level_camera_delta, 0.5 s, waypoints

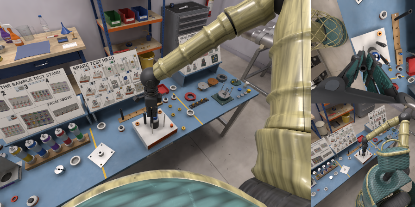R -21 605 480, 0 100 0, 2 0 100, 12. Head -16 48. Camera 884, 0 74 67, 100 0 0

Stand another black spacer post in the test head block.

R501564500500500500494
